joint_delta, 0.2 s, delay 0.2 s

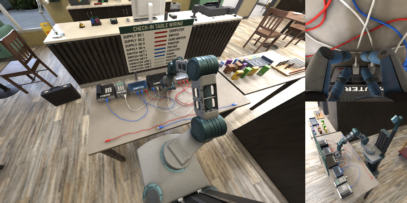R joints 72 -69 37 93 -1 38 -47, 596 -176 41, 21 0 -98, 69 71 15, 38, tips 0 -28 157, 27 0 157, 0 29 157, -29 0 157. Torso joints 577. Base. Head -17 54. Camera 10 141 719, 56 -17 -81, -30 -95 0

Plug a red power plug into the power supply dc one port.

R555469427580498494496500t500500500i501500500m500500500r501500500 E500500
